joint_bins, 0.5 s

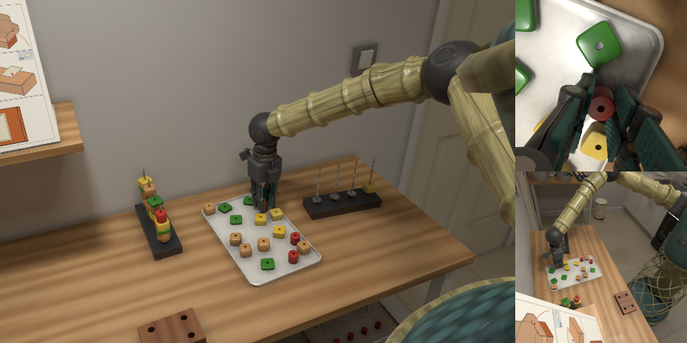R joints 110 28 38 75 -57 -57 27, 900 -274 36, 0 0 -100, 3 -100 0, 22. Torso joints 681. Base. Camera 30 260 814, 72 -42 -55, -50 -86 1

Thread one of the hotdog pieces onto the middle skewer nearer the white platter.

146 135 129 135 131 114 133 47 128 128 128 128
